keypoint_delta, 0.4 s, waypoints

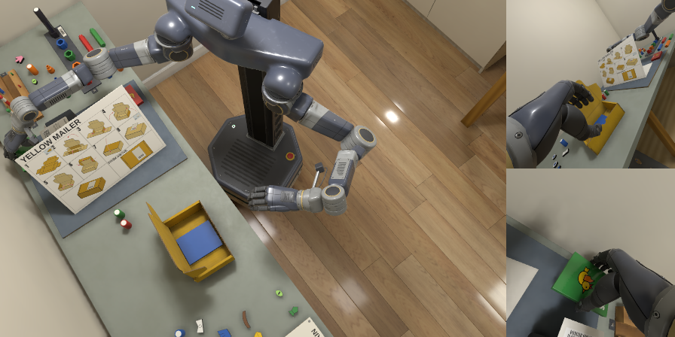R -924 1419 596, -1 100 0, -85 -1 -53, 86, tips 15 -5 125, 21 96 126, 4 96 125, -13 96 122, -28 93 108. L -39 1259 358, -57 82 6, 81 57 -9, 49, tips 14 -15 124, 21 -79 125, 4 -79 125, -13 -79 122, -27 -82 110. Base. Camera 2372, -5 94 34, 100 5 0

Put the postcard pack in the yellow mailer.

R521424512477503493511498496t499516502i500493501m500493500r500497500l500500500 L500500500504503500497498501t500499500i500500500m500500500r500500500l500501500 B500500500
